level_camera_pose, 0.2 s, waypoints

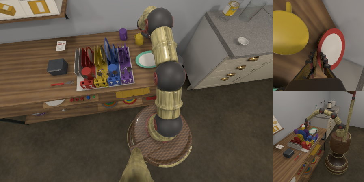R 138 784 901, 34 82 46, 49 -57 66, 10. Base. Camera 834, 0 92 40, 100 0 0
R534696475534582546549443566010 B500500500

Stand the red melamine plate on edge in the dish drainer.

R535692476533583545549444567000
